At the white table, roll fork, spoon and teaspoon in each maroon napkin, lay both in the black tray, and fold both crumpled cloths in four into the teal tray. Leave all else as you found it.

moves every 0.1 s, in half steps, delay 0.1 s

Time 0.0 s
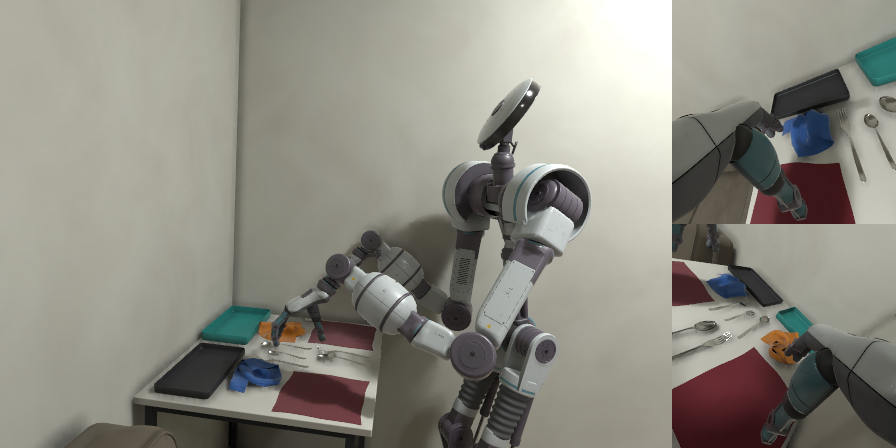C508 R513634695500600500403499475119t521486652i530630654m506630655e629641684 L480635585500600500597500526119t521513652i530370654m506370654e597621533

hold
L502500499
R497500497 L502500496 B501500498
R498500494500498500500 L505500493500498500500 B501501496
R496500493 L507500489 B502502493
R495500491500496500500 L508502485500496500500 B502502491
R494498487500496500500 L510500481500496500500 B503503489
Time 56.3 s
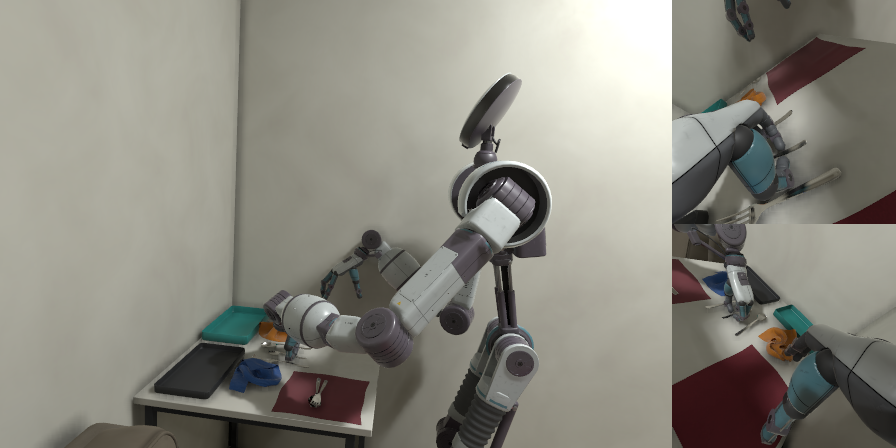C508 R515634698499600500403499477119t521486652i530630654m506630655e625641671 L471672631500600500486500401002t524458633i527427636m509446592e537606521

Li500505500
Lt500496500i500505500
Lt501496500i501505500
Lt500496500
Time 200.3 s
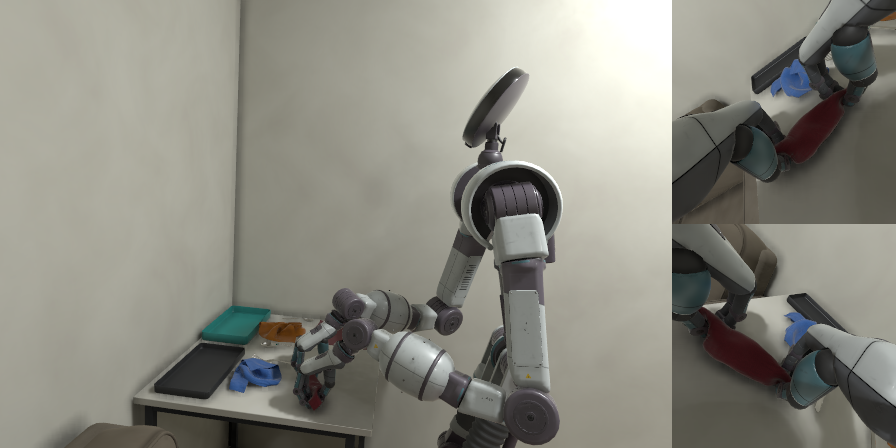C508 R489668593499600500403499476007t522545652i529574654m506572653e609638662 L495668553500600500599500486000t522448650i530429653m506428653e619634491

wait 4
R500502500 L500498500
R500496500 L500490500
R500490500 L497484500
R500484500t502515495 L497482500t501490497m500502500
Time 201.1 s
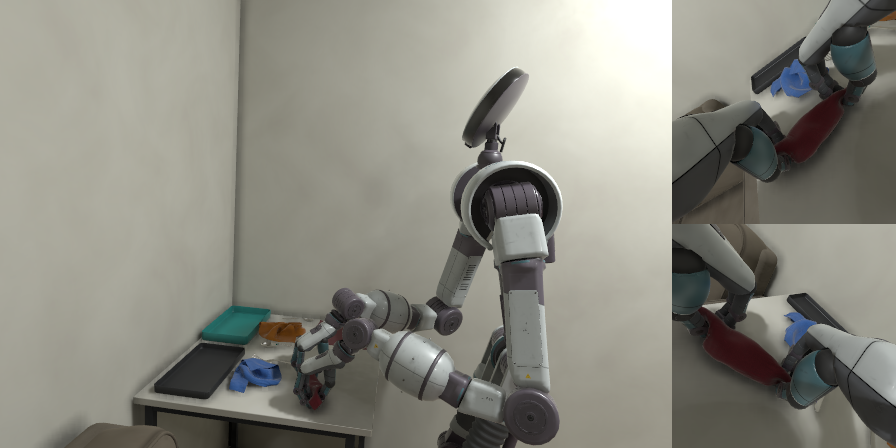C508 R489668593500600500403500476007t522546652i529574654m506572653e608638662 L495667553500600500599500486000t522448650i530429653m506428652e619634491

R500482500 L499484498
R498482501 L499482498m500502500
R498482501 L499482498t501490496i500510497e489498491
R498482501m500497499 L497482500m500502499
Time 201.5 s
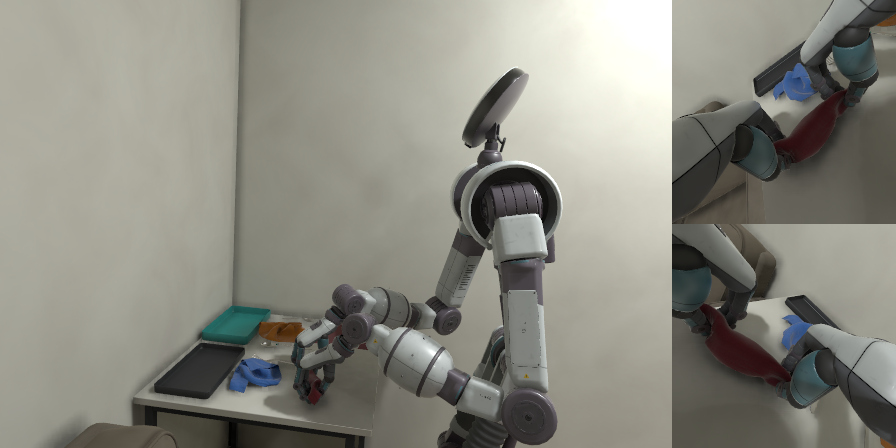C508 R489664593500600500403500476006t522547652i529574654m506572653e607637662 L495663553500600500599500486000t522447651i530429654m506429653e617634490

R498484501 L497484500
R498484501t501513496 L497482500t502489496m500502499
R501490502i500489497 L500490500
hold
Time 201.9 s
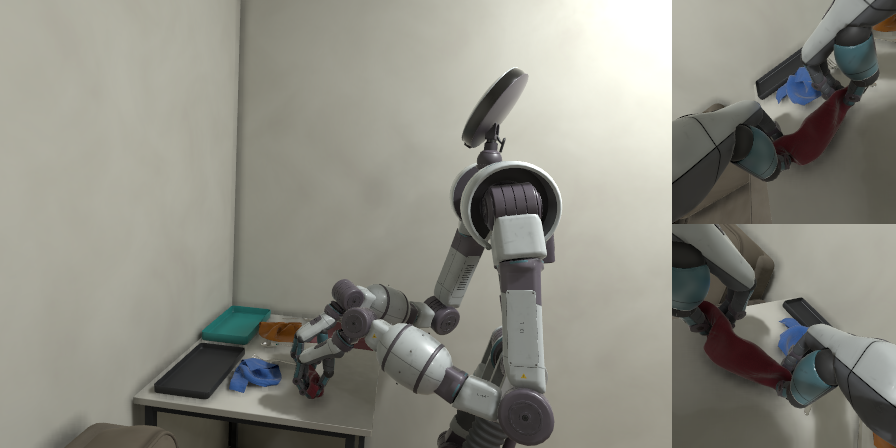C508 R489660593500600500403500476003t522549651i529573654m506572653e606637662 L494660553500600500599500486000t522447651i530429654m506430652e615634489

Lm500501500
Rt501513496i500488496m500496499
hold
Rm501495498 Li499510496
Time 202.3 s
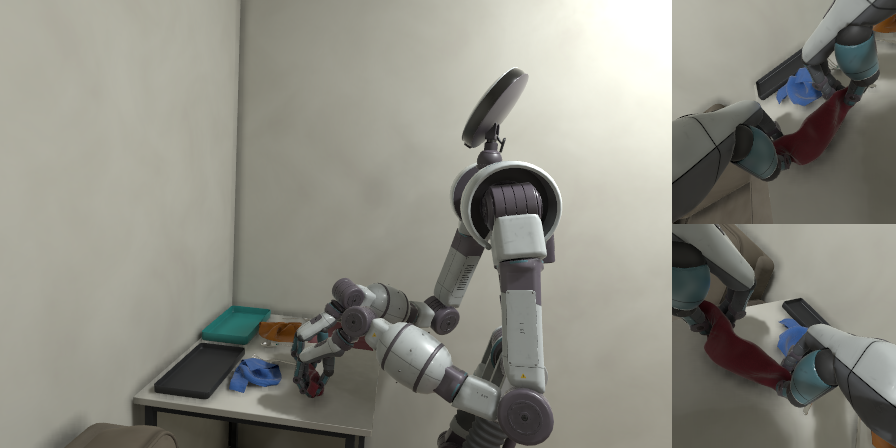C508 R489660593500600500403500476003t522549652i530573655m505572654e606637662 L494659553500600500599500486000t522447651i530429654m506431652e615634489

Rt502514495i500487496
hold
hold
Rt501515495m500495498 Lt502489496
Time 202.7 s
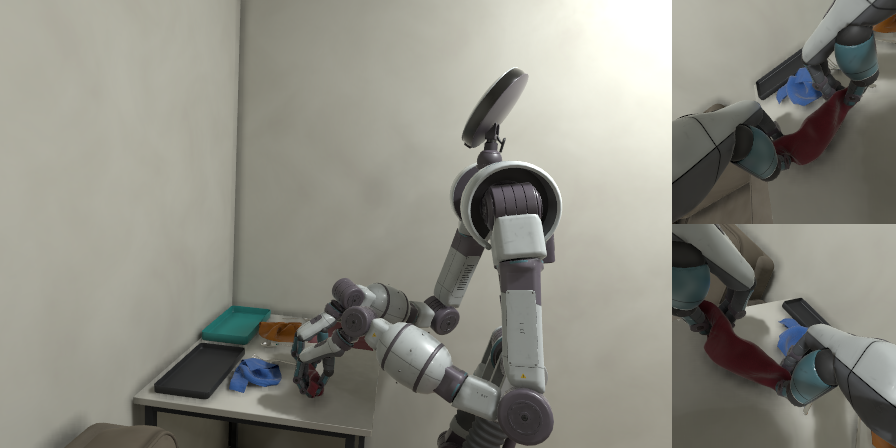C508 R489660593500600500403500476003t522548652i530572655m506572654e606637662 L495660553500600500599500486000t521447651i530429654m506431652e615634489

R500498500 L499498498
R500490500i499487495 L499490498
R501484502 L496484498
R500482503 L496482498
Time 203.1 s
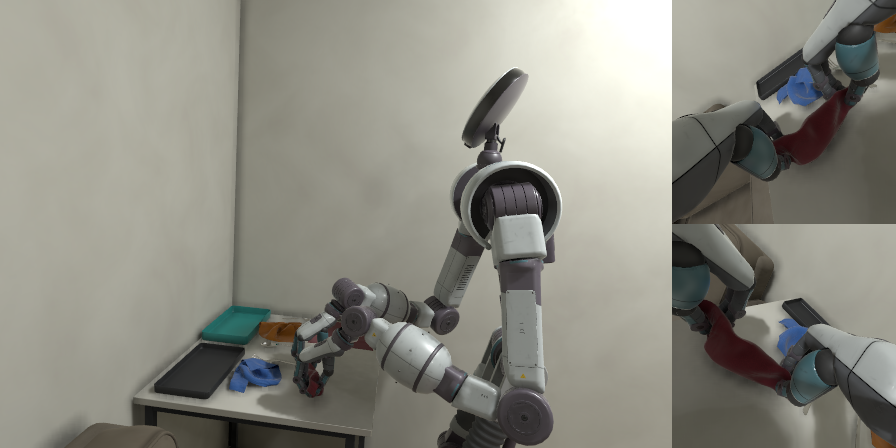C508 R489659593500600500403500476003t522548652i530572655m506572654e605637662 L494658553500600500599500486000t521447651i530429654m506431652e615634489

R500484503m500495498 L496482498
R498482501 L496482498
R501482502 L496482498
R501480502 L496482498
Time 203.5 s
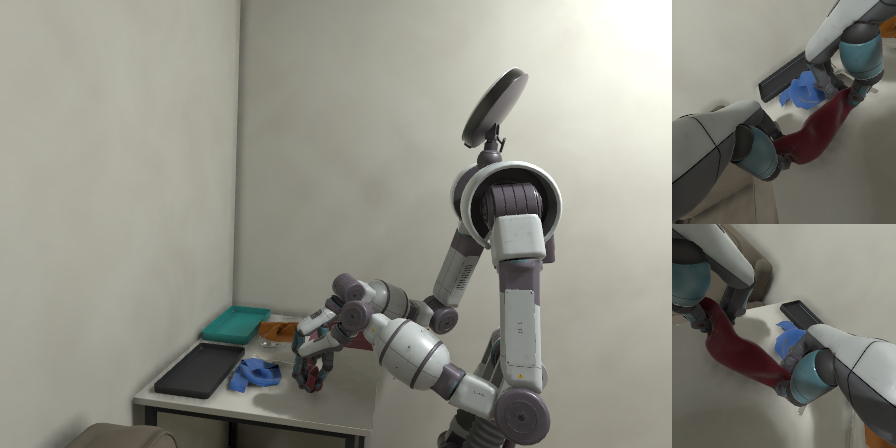C508 R489655594500600500403500476003t522548652i530572655m506571654e604637662 L493655552500600500599500486000t521447651i530429654m506431652e613634489

R501484502 L497484500
hold
hold
R500500500 L500500500
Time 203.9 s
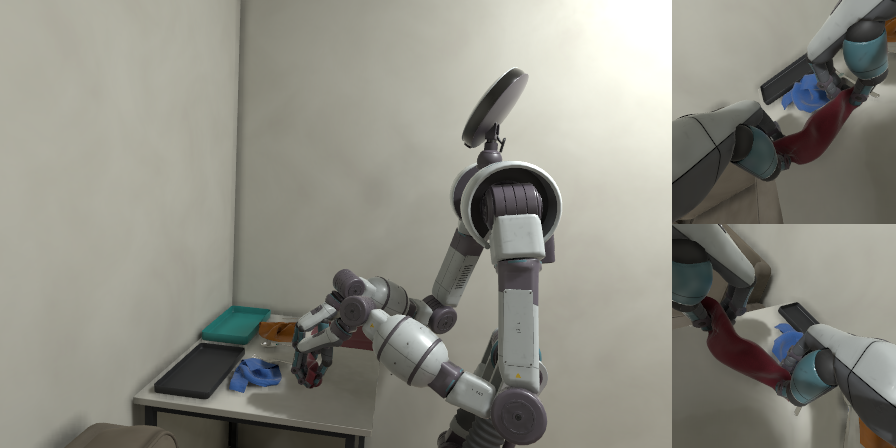C508 R489653594500600500403500476003t522548652i530572655m506571654e603637662 L493652552500600500599500486000t521447651i530429654m506431652e611634489

hold
R496496501 L496494501
R488486505500502500500 L485486505500502500500
R479474510500504500500e472490511 L474476509500504500500
R472468513500504500500e454480529 L462468511500506500500
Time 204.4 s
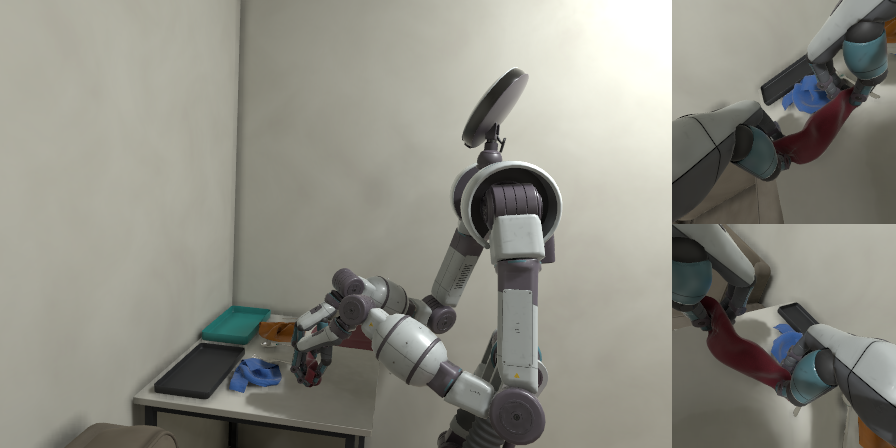C508 R487650595500600500403500478003t522548652i530572655m506571654e601636662 L490649553500600500599500485000t521447651i530429654m506431652e607634490

R463470515500506500500e448476534 L456470514500506500500
R460478515499506498500e456482516 L452478515500506500500
R459486514499506498500e464488501 L451486513500506500500
R456490514500504500500 L449490514500506500500
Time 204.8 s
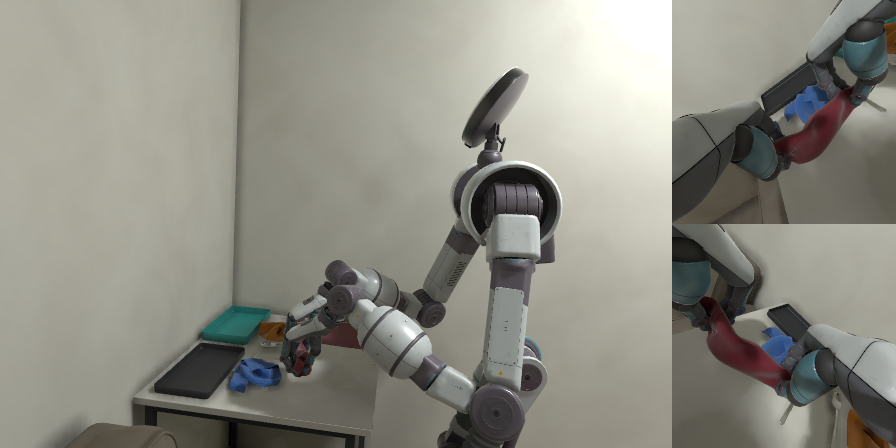C508 R480645598500600500402500481003t522548652i530572655m506571654e591632666 L482645556500600500598500481000t521447651i530429654m506431652e595633491

R454492513500504500500 L448492513
R451492513498506501500 L445494513500504500500
R451494513498506501500e465486499 L444496514500506500500
R449496514501504502500e456476519 L444496514501506502500
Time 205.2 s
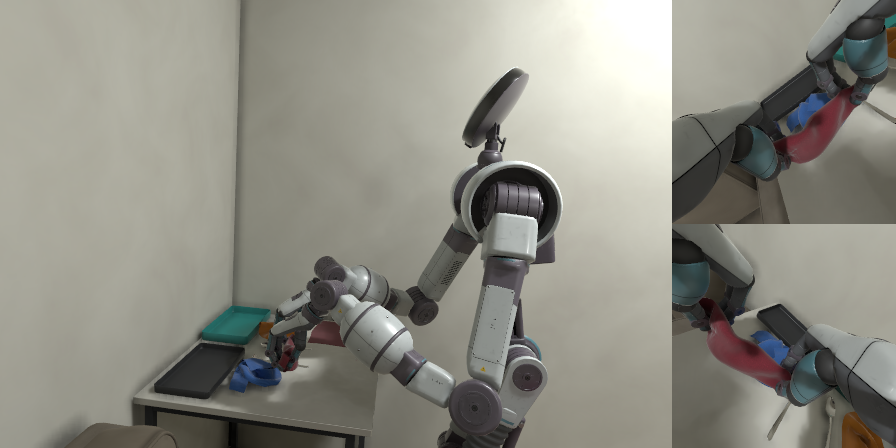C508 R470644600500600499401500485003t522548652i530572655m506571654e584630665 L471643558500600500597500477000t521447651i530429654m506431652e584632495

R448496516501504502500e451470526 L444496514501506502500
R448496516500506500500e458476512 L444496514
R448496513498506501500e465484496 L444496514500504500500
R448496513498506501500e465482499 L442498512501506502500
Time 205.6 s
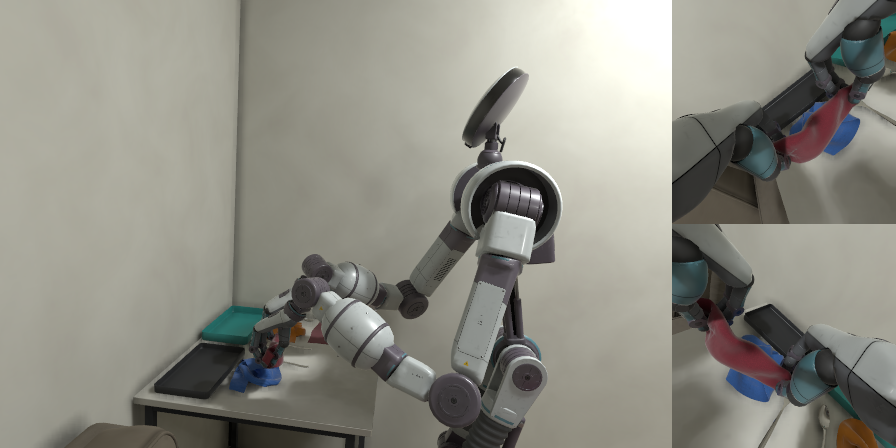C508 R459643604501600500401501489003t522548652i530572655m506572654e575625667 L459642561500600500596500474000t521447651i530429654m506431652e573630498

R449498512e458472515 L442498512501506502500
R449498514500504500500e457468521 L444498514501504502500
R449500517500504500500e462474508 L444500514500504500500
R450502516498504501500e469480498 L445502515500504500500
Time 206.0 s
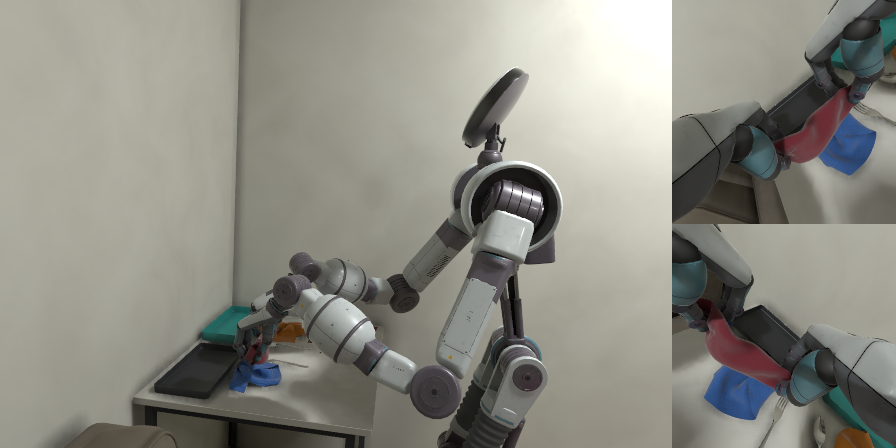C508 R448643606501600500400501492003t522548652i530572655m506572654e566619670 L447642564500600500595500470000t521447651i530429654m506431652e563627502

R449502514500504503500 L444500514500504503500
R449500514500504503500e468478496 L444500514500504503500
R451502513500504500500e461468510 L444502514
R449502514500504500500e460464515 L445504515500502500500
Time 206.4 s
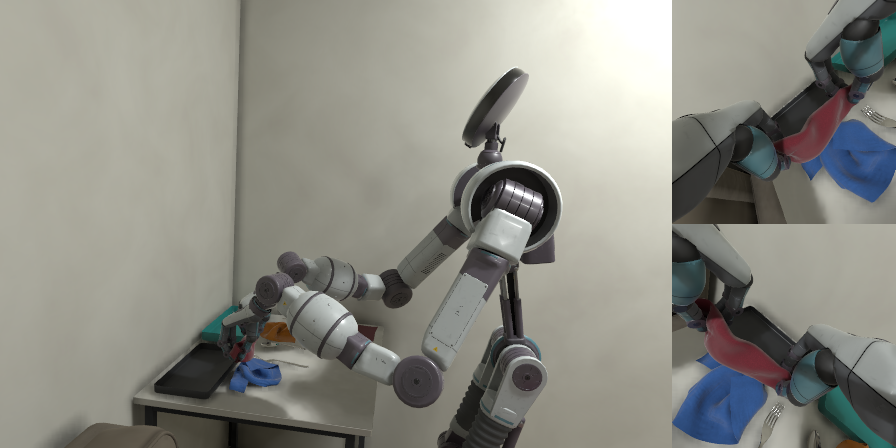C508 R438643609500600500400500495003t522548652i530572655m506572654e559614669 L435642567500600500594500467000t521447651i530429654m506431652e554624506

R449504517e464472504 L443504517500504500500
R450506516498504501500e471480491 L443504517
R451504513e473482486 L446504514501504502500
R452504512500504503500e471480485 L447504511
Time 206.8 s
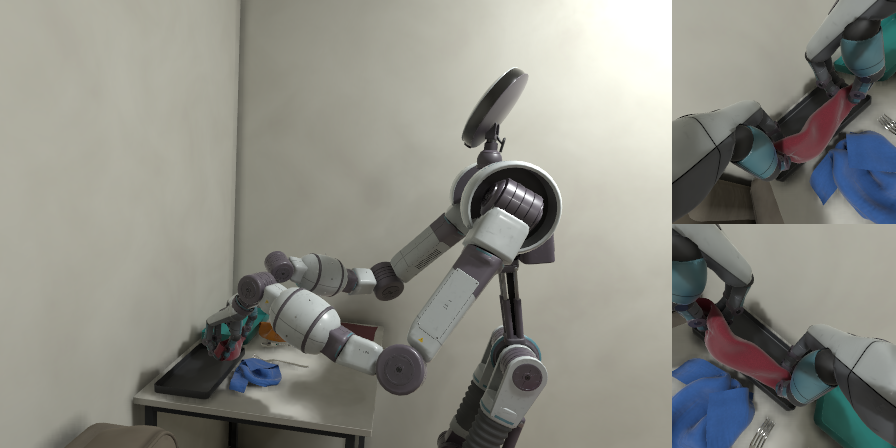C508 R427645613501600500400501498003t522548652i530572655m506572654e552609668 L424644570501600500594499465000t521447651i530429654m506431652e545619512

R454506510 L447506511501502502500
R455510509500502500500 L449510512500502503500
R454512510 L449514512
R455520509 L451520510
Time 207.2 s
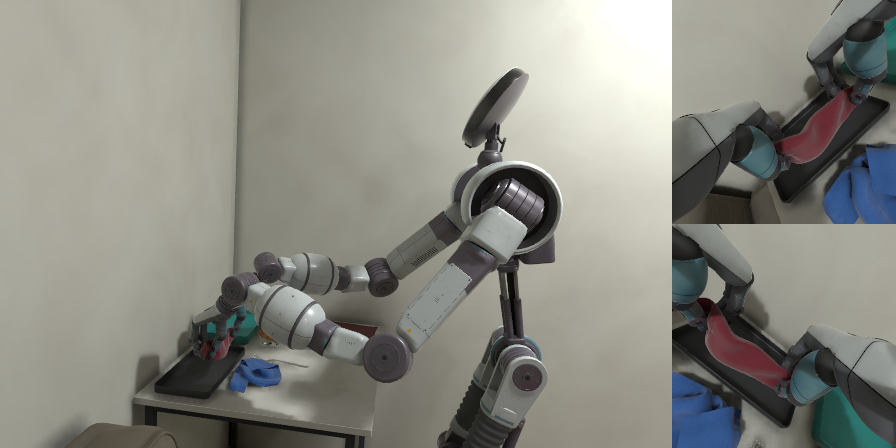C508 R417646615501600500400501500003t522548652i530572655m506572654e546604664 L413645573500600500593500463000t521447651i530429654m506431652e537614516

R458526507 L454524508500500500500
R461528507 L458530507
R465526506 L464528507
R474522504 L473524505
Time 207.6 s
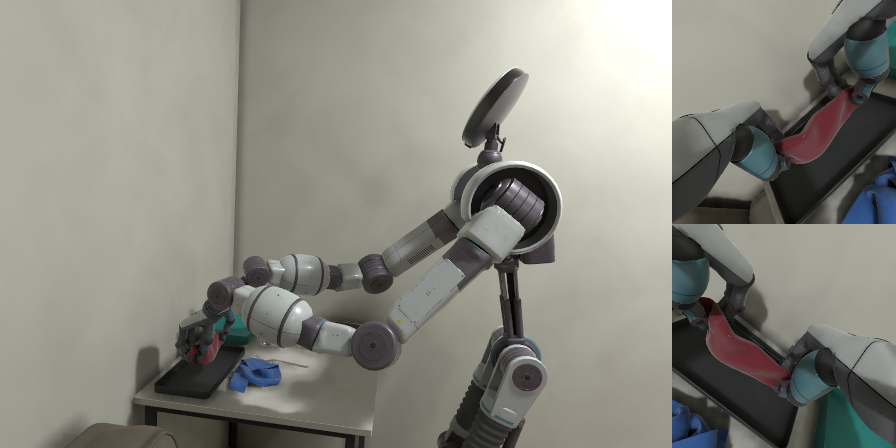C508 R408652616501600500400501500003t522548652i530572655m506571654e541600660 L402651575501600500593499463000t521447651i530429654m506431652e531610522

R486514502 L481514503
R494506500 L491506502
hold
hold
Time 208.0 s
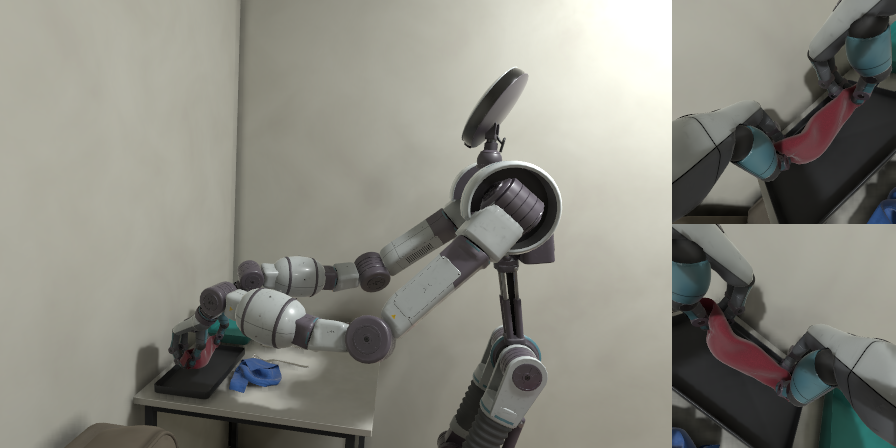C508 R406654617501600500400501500003t522548652i530572655m506571654e539599658 L399653575500600500593500463000t521447651i530429654m506431652e529609523

hold
hold
R500498500
R500500500 L500502500
R500506500 L498508501
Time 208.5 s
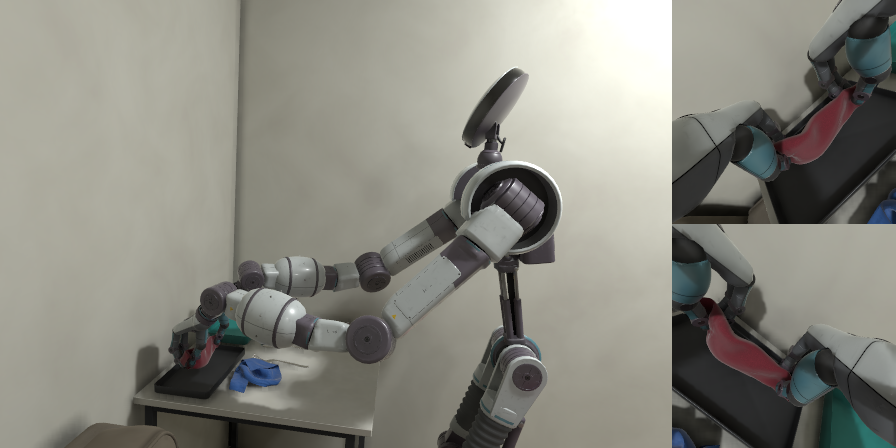C508 R406654617500600500400500500003t522548652i530572655m506571654e540599658 L400654575500600500593500463000t521447651i530429654m506431652e530609523

R497514500 L498514501
R493518501 L496518501
R490518501 L493520501
R491520502 L490520501
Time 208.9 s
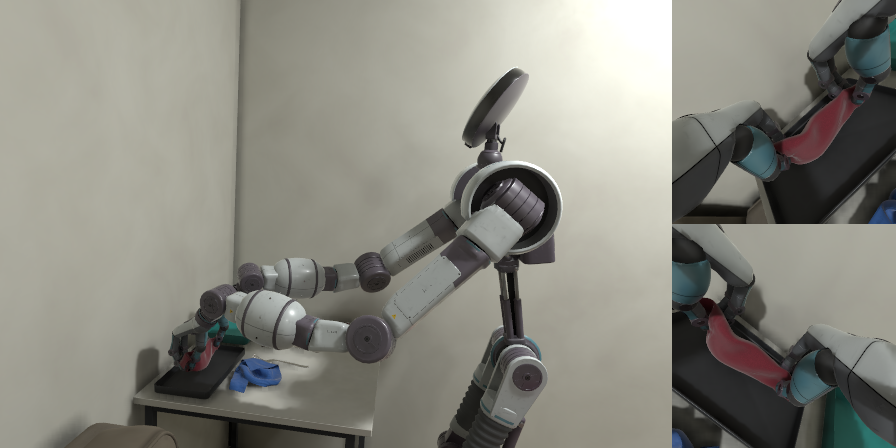C508 R405657617500600500400500500003t522548652i530572655m506571654e539599656 L399657575500600500593500463000t521447651i530429654m506431652e529609524

R491520502 L490520501
R490520501 L488520502
R487518500 L486518502
R486518502 L486516502
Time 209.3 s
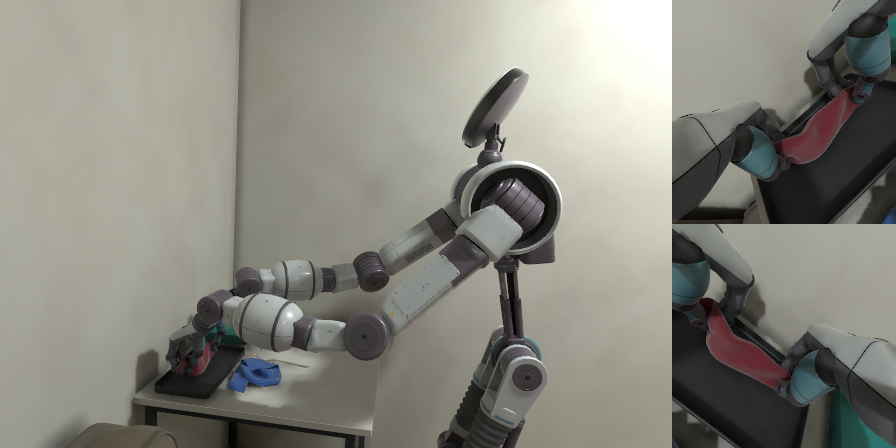C508 R402662617500600500400500500003t522548652i530572655m506571654e537597654 L396661576500600500593500463000t521447651i530429654m506431652e527607526

R486516502 L484516503
R484512503 L486514502
R486510502 L487512503
R488510502 L488508502
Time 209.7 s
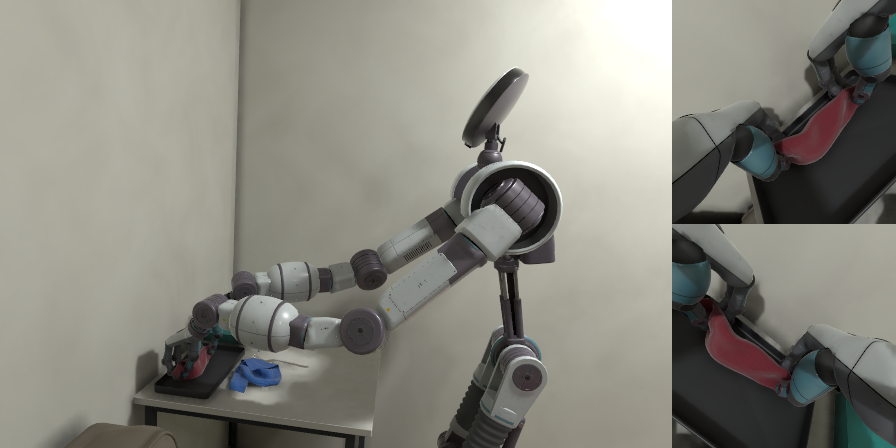C508 R399664618500600500400500500003t522548652i530572655m506572654e534594650 L394664576500600500593500463000t521447651i530429654m506431652e525604529

R493508501 L491506502
hold
hold
hold
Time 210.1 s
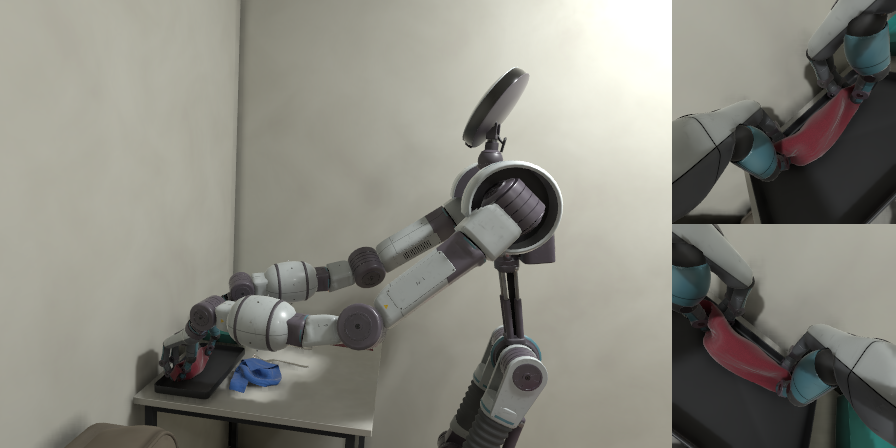C508 R398665618500600500400500500003t522548652i530572655m506572654e533593649 L392665576500600500593500463000t521447651i530429654m506431652e524603530

hold
Rt501512496i499489496m500496498 Lt502492497i499508497
Rt501509497i499491497m500497499 Lt502494498i500507498m500499500
Rt501508497i500492497 Lt502495498
Rt501503499i500495498m500498499 Lt501500500i500504499m500498501
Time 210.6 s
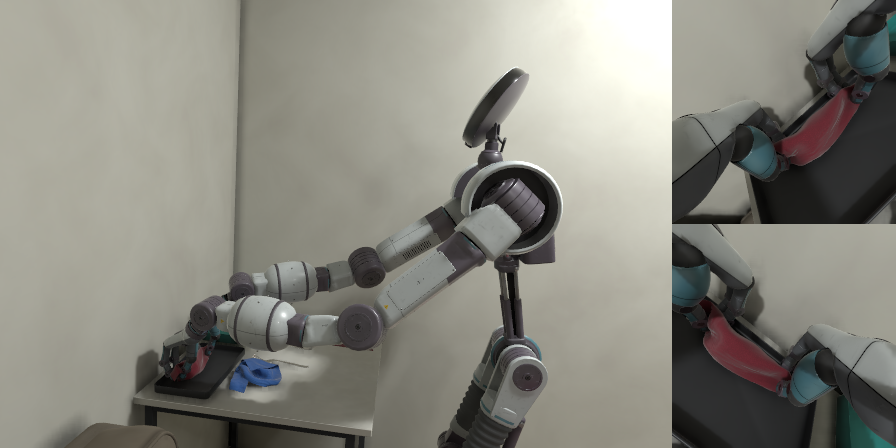C508 R398665618500600500400500500003t521548652i529572655m506572654e533593649 L392665576500600500593500463000t521447651i530429654m506430652e524604530

R500504503t500496501i500500499m500501500 Lt501508502i500498500m500496502
Rt500492501i500503500m500504500 Lt500512503i500495501m500494502
Rt500491501i500504500m500504500 Lt500513502i500493501
Rt500491501 Li500496500
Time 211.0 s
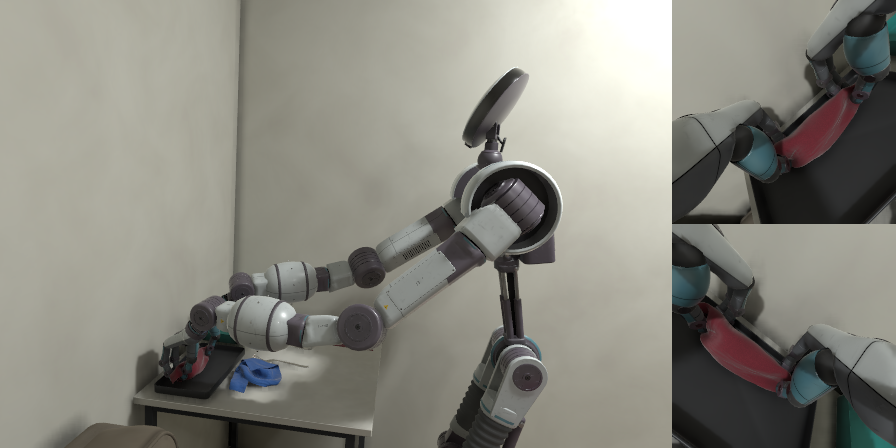C508 R398665618500600500400500500009t521545652i530574654m506574654e533593649 L392665576500600500593500463009t521456653i530427654m506426654e524604530

Rt500493501 Lt500503500i500499500
Rt500498500 L499500498
R500500500t500498500i500502500m500503500 Lt500501500i500497500m500496500
Rt500499500 Lt500502500i500497500m500495500
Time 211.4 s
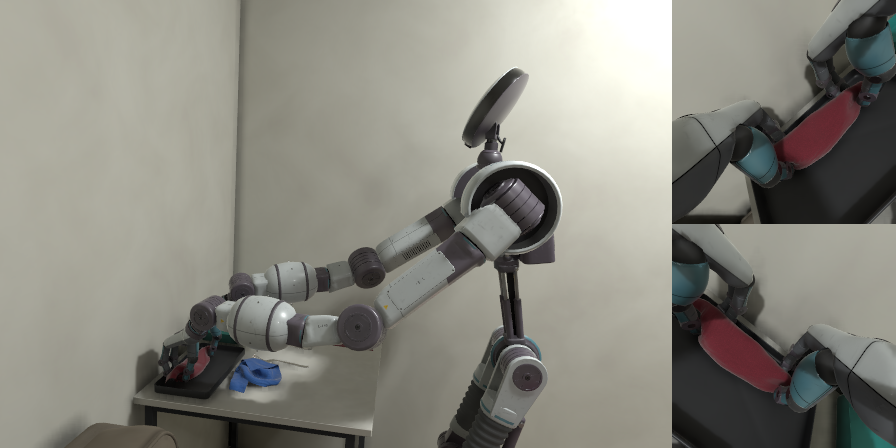C508 R398665618500600500400500500018t521537653i530577654m506576654e533593649 L392665576500600500593500463016t521461653i530424654m506425654e524604529

Rt500499500
Lm499495501
Rt500498500i500503500m500504501 Lt500503500i500498500m499493501
Li500497500m499492501
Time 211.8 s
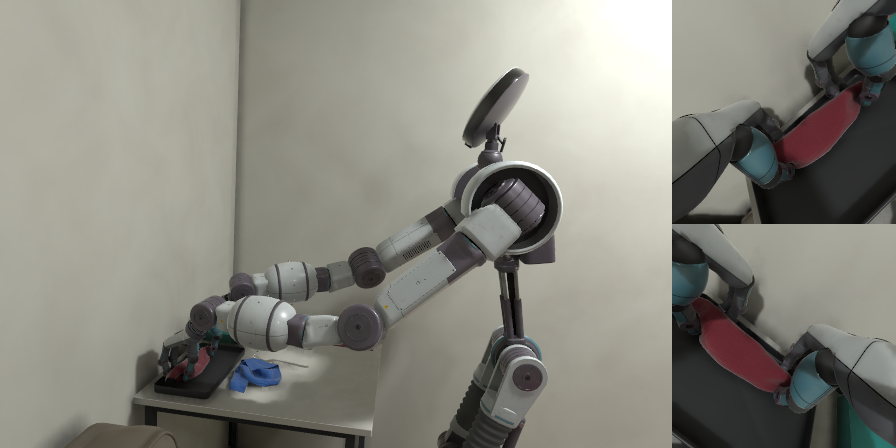C508 R398665618500600500400500500021t521537653i530578655m506579654e533593649 L392665576500600500593500463021t521463653i530421654m506423653e524604529

Rm500504501 Lm500491502
Rm500504500
Rt500498500i500502500m500505500 Lt501503500i500497500m500492502
Rt500497500i500503500m500506500 Lm500492501
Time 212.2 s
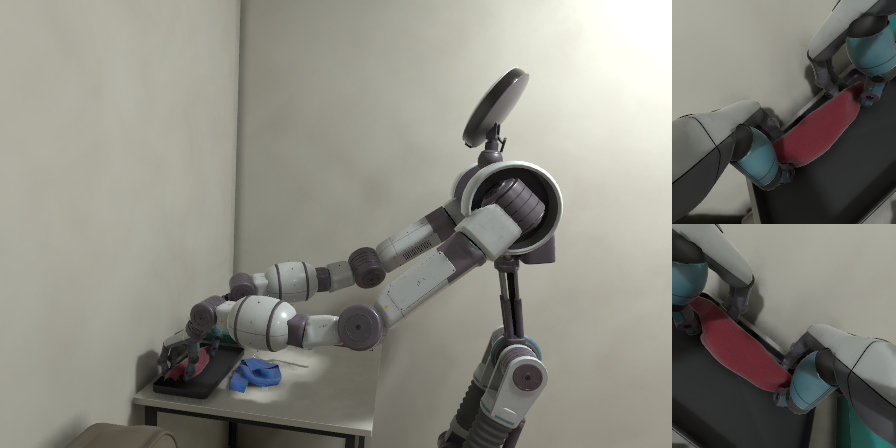C508 R398665618500600500400500500026t521535653i530581655m506581654e534593649 L392665576500600500593500463027t521465653i530418654m506418654e524604529

Rm500506501 Lm500492501
Rm500505501 Lt500501500
Rt500497500i500502500m500506501 Lt500503500i500497500m500492501
R498504501500500500500i500503500m500507501
